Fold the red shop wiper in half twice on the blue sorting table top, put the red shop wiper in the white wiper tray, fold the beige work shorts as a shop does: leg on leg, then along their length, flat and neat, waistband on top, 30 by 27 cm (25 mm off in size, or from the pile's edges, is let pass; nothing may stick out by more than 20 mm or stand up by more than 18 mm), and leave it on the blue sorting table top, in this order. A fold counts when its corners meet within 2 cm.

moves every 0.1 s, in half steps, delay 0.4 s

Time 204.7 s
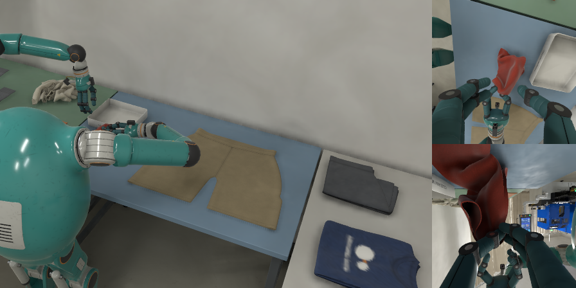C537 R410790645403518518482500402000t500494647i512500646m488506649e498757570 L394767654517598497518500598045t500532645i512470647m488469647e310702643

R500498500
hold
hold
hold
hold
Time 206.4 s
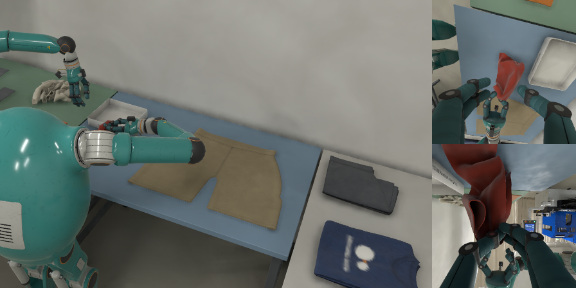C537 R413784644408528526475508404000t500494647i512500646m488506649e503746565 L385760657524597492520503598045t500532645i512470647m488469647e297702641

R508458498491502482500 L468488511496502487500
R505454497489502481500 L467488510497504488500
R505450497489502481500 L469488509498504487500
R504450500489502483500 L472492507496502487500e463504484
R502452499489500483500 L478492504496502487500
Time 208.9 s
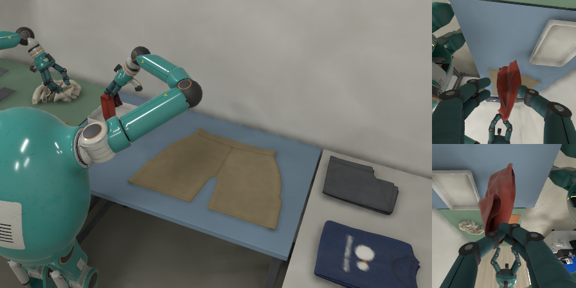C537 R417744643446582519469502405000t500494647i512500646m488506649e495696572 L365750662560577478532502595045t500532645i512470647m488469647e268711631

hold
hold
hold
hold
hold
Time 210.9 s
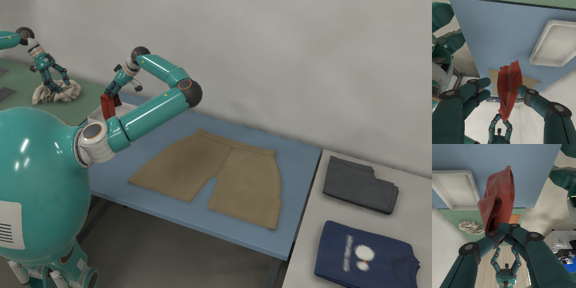C537 R417744642446582519468502405000t500494647i512500646m488506649e495696573 L365750662560577478532502595045t500532645i512470647m488469647e268711631

R502498499495500485500
R504496498493500481500
R504494498492498479500
R504494498491498478500
R504496498490500476500
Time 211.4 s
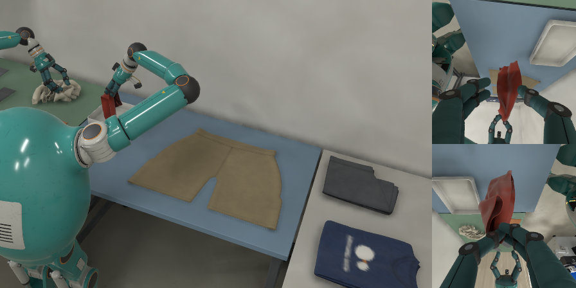C537 R418743642454587517469502405000t500494647i512500646m488506649e491692575 L365750662560577478532502595045t500532645i512470647m488469647e268711631

R504496498490500476500
R504496500491500478500
R504494498491498478500
R504496498490498476500e463474520
R504496498492500475500
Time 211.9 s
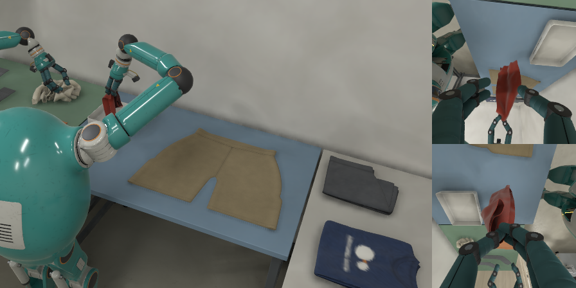C537 R420742642474596509470500405000t500494647i512500646m488506649e484687582 L365750662560577478532502595045t500532645i512470647m488469647e268711631

R504496498492500475500
R504494498490498476500
R502496499490498476500
R502496499492500475500
R504498498490500476500
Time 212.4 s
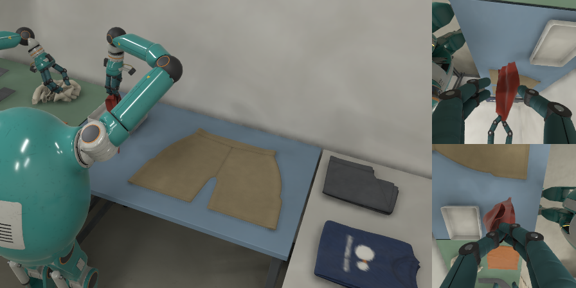C537 R421741641496600501471499404000t500494647i512500646m488506649e474681587 L365750662560577478532502595045t500532645i512470647m488469647e268711631

R504496498491498478500
R504496498491498478500
R505498497492500475500
R504498498492500475500
R504498498491498478500
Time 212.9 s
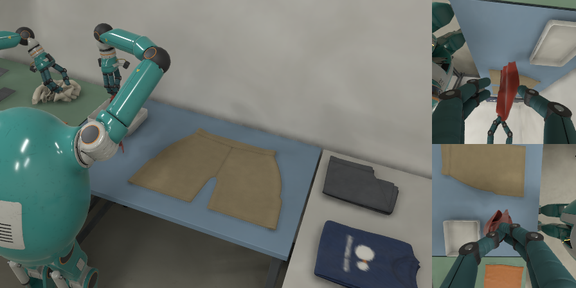C537 R423740640519598492471497404000t500494647i512500646m488506649e464678593 L365750662560577478532502595045t500532645i512470647m488469647e268711631

R504498498492498479500e461488508
R504498498493498481500t500516492e458484505
R502496499494500483500
R501500497495500485500e467490505
R502500499497500488500
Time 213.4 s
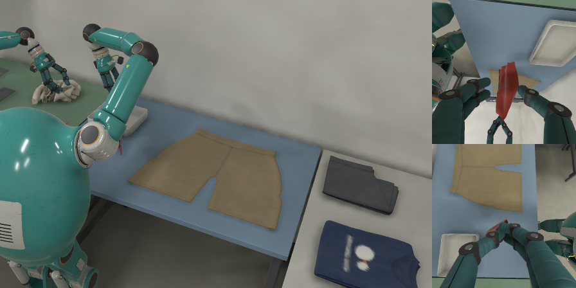C537 R425739640540590485472496404000t500494647i512500646m488506649e453676597 L365750662560577478532502595045t500532645i512470647m488469647e268711631

R502498499496500493500e475488499
R502496499497500495500e480488496
Re490496498
R500502500
hold
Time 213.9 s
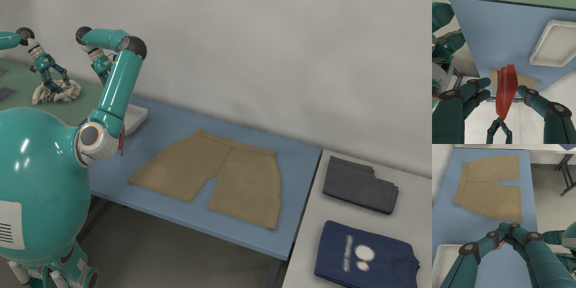C537 R425739639552583480472495404000t500494647i512500646m488506649e445673598 L365750662560577478532502595045t500532645i512470647m488469647e268711632

hold
hold
hold
hold
hold
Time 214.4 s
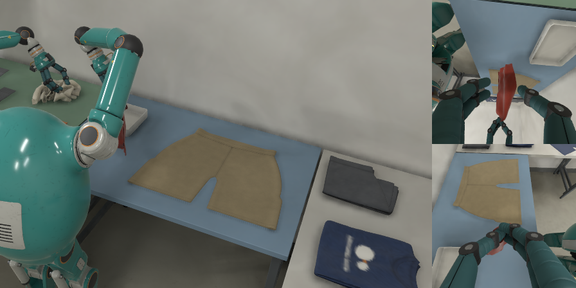C537 R426739639554582479472495404000t500494647i512500646m488506649e444673598 L365750662560577478532502595045t500532645i512470647m488469647e269711631

hold
hold
hold
hold
hold
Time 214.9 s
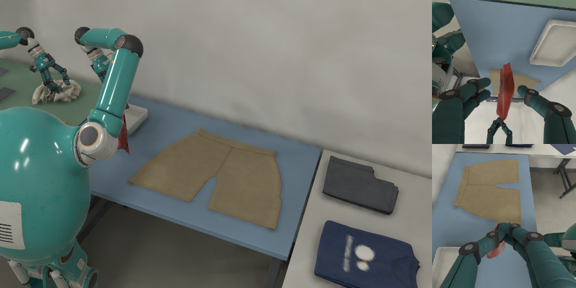C537 R426738639554582480472495404000t500494647i512500646m488506649e444673598 L365750662560577478532502595045t500532645i512470647m488469647e268710631

hold
hold
hold
hold
hold
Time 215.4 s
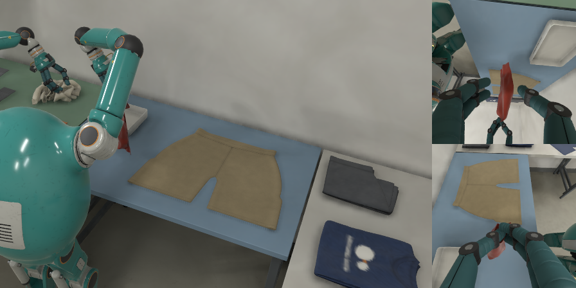C537 R426738639553582480472495404000t500494647i512500646m488506649e444673598 L365750662560577478532502595045t500532645i512470647m488469647e268710631

hold
hold
hold
hold
hold
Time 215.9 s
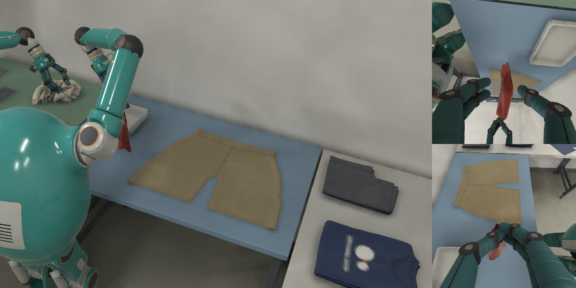C537 R426738639553582480472495404000t500494647i512500646m488506649e444673598 L365750662560577478532502595045t500532645i512470647m488469647e269710631

R500500500500496500500
R500500500498494501500e493490495
R498500501499492503500e491486491
R498500501499490503500
R500496500500490504500e502490490 L500494500500500500500
R500504500496488506500
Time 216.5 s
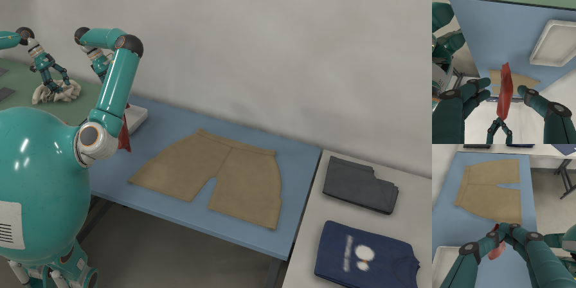C537 R426738639554582481474494404000t500494647i512500646m488506649e443672597 L365750662560577478532502595045t500532645i512470647m488469647e268711631

R501502502496486506500
R501502502496484506500
R498500501496482506500
R498500501496480506500
R500500500497480508500
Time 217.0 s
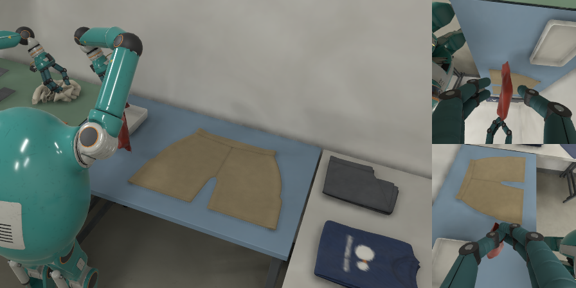C537 R425739639552584485485491401000t500494647i512500646m488506649e444670595 L365750662560577478532502595045t500532645i512470647m488469647e269710631

R498500501495478509500
R498502501494476510500
R499502503494474510500
R499500503496472511500
R500500500496470511500
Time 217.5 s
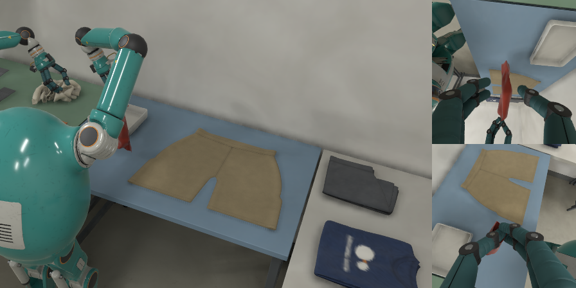C537 R425739640548587491505487401000t500494647i512500646m488506649e448670594 L365750662560577478532502595045t500532645i512470647m488469647e269710631

R498500501495470512500 L500500500
R499502503494470510500
R499502503495470512500
R498500501495472512500
R498500501495470512500e520502490
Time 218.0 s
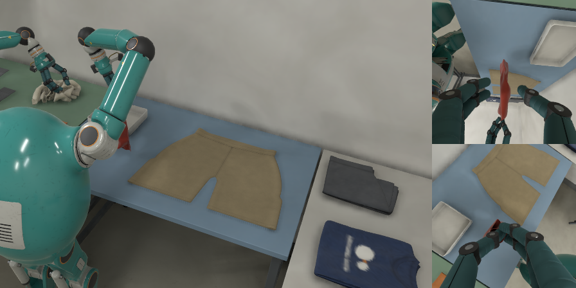C537 R424739641539592500536484408000t500494646i512500646m488506649e455671592 L365750662560577478532502595045t500532645i512470647m488469647e269710631

R501502502494470510500
R501502502495470507500
R499498503496468506500
R496500502496468506500e520514499
R498502501498468505500
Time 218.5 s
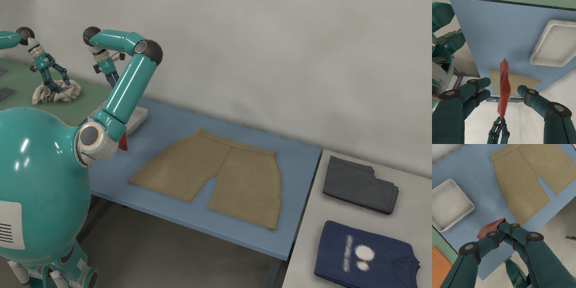C537 R424740641530595504559484421000t500494646i512500646m488506649e462673590 L365750662560577478532503595045t500532645i512470647m488469647e269711632

R499502503497468504500
R499500503497468504500
R498500501495468504500
R498502501496468506500
R499502503498468505500
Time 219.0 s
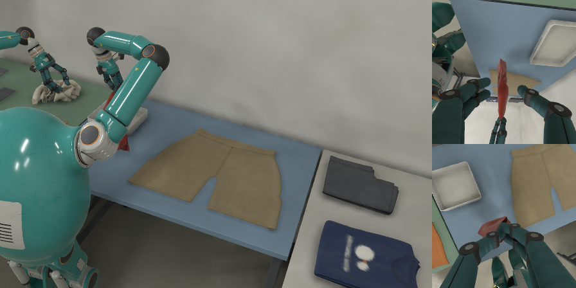C537 R423740642523597509581486444000t500494646i512500646m488505649e467676589 L365750662560577478532502595045t500532645i512470647m488469647e269711632

R499500503497472504500
R501500502499482503500
R500500500
R500500500500500500500
hold
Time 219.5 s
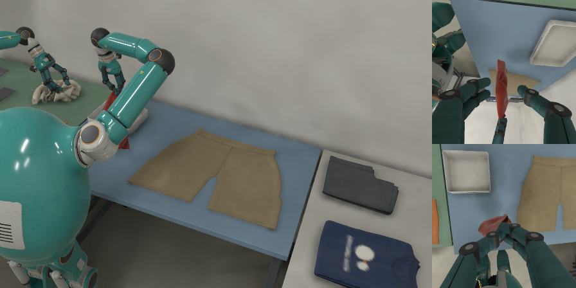C537 R423740642516598512595489471000t500494646i512500646m488505649e471679588 L365750662560577478532502595045t500532645i512470647m488469647e269711632

hold
R500500500498492501500
R498500501497478504500
R499500503498470505500
R499502503498468505500
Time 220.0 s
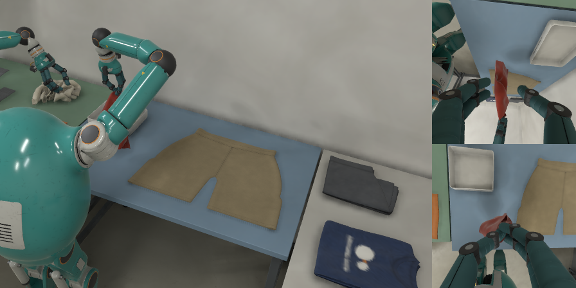C537 R423740643515598513596489473000t500494646i512500646m488505649e472679588 L365750662560577478532502595045t500532645i512470647m488469647e269711632

R499500503497468504500
R498500501497468504500
R498500501497468504500
R499502503496468502500
R499502503496468502500
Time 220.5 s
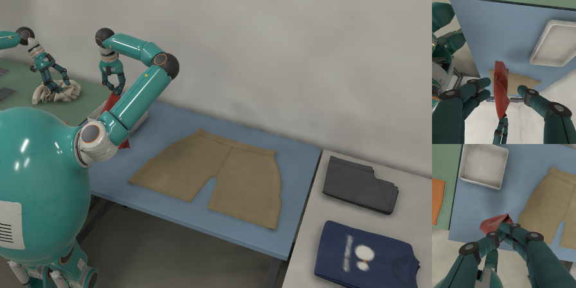C537 R422740643508599513600492499000t500495646i512500646m488506649e475682588 L365750662560577478532502595045t500532645i512470647m488469647e269711632

R498500501496468502500e504506500
R498500501498468501500
R498500501498468501500
R498502501496468502500
R499500503496468502500
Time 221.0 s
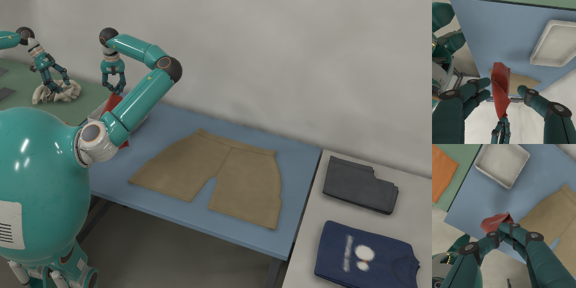C537 R422741643501599512595495530000t500495646i512500646m488505649e477685588 L365750662560577478532502595045t500532645i512470647m488469647e269711631

R499500503498470501500
R496500502498470501500
R497500499498472501500
R498502501498474501500e499502503
R498500501498476501500
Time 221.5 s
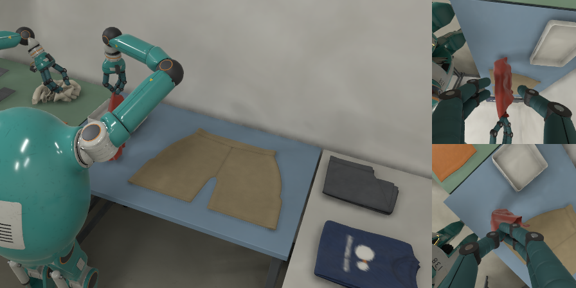C537 R421741644497600509582497558000t500495646i512500646m488505649e478688589 L365750662560577478532502595045t500532645i512470647m488469647e269711631

R498500501498478501500
R498500501498480501500
R498500501498482501500
R498500501498482501500
R498502501498484501500
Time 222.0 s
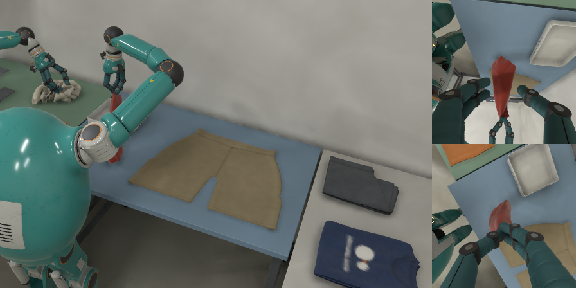C537 R420741644494600507565499576000t500495646i512500646m488505649e478689590 L365750662560577478532502595045t500532645i512470647m488469647e269711632

R498502501498488501500
R500500500500490500500
R500498500500490500500
R500500500500492500500
R500500500499494498500
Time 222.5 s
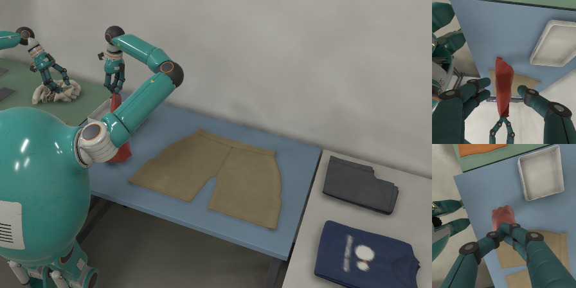C537 R420741644492600504553501585000t500495646i512500646m488505649e478691591 L365750662560577478532502595045t500532645i512470647m488469647e269711632

hold
R500500500500500500500
hold
R500500500
hold
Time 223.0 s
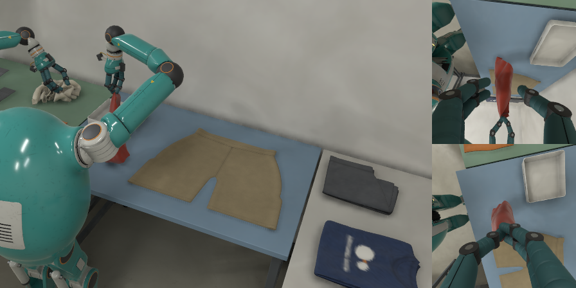C537 R420741644493600503547501588000t500495646i512500646m488505649e478691591 L365750662560577478532502595045t500532645i512470647m488469647e269711632

hold
hold
hold
hold
hold
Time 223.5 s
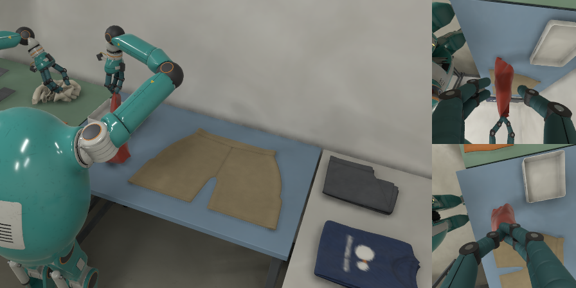C537 R420741644492600503547501588000t500495646i512500646m488505649e478691591 L365750662560577478532502595045t500532645i512470647m488469647e269711632

hold
hold
hold
hold
hold
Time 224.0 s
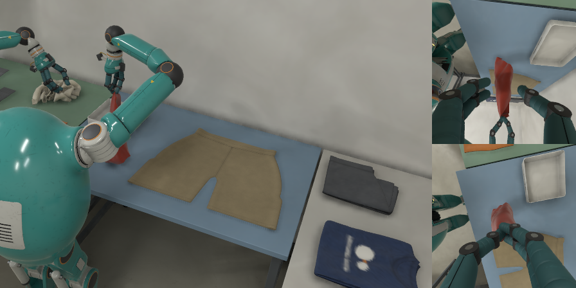C537 R420741644492600503547501588000t500495646i512500646m488505649e478691591 L365750662560577478532502595045t500532645i512470647m488469647e269711632

hold
hold
hold
hold
hold
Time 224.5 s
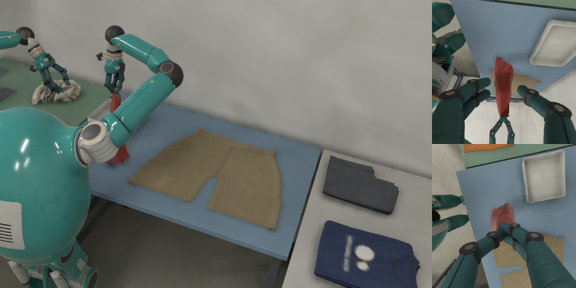C537 R420741644492600503547501588000t500495646i512500646m488505649e478691591 L365750662560577478532502595045t500532645i512470647m488469647e269711632

hold
hold
hold
hold
hold
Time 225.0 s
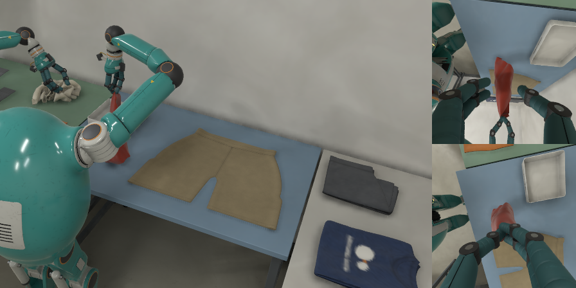C537 R420741644492600503547501588000t500495646i512500646m488505649e478691591 L365750662560577478532502595045t500532645i512470647m488469647e269711632

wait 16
R499498498501498502500 L500504500
R497494499502498504500 L498506501499500498500
R497492499504496505500 L498510501
R497490499507494505500 L496514502498500496500
R496488500509492509500 L496518500497500495500
R496486500510490511500 L496518502499500494500
R496484500512490510500 L496522502499500494500
